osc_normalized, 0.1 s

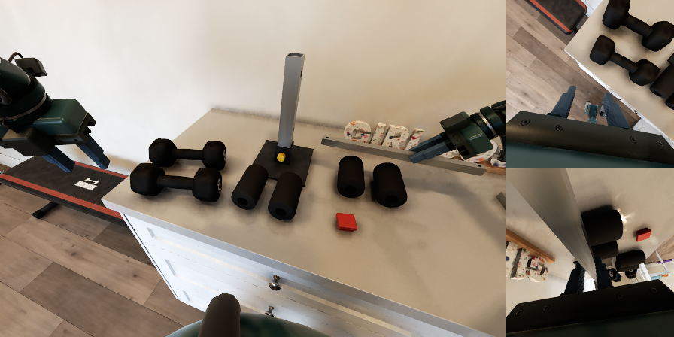R 486 -471 130, 31 56 -77, -88 48 0, 20. L 442 257 209, 28 0 -96, 0 -100 0, 51. Base. Head -7 40. Camera 115 -10 441, 76 -9 -64, -12 -99 0

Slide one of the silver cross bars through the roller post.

[0.000, 0.000, 0.000, 0.000, 0.000, 0.000, 1.00, 0.000, 0.000, 0.000, 0.000, 0.000, 0.000, 0.07, 0.000, 0.005, 0.009, 0.000, 0.000]
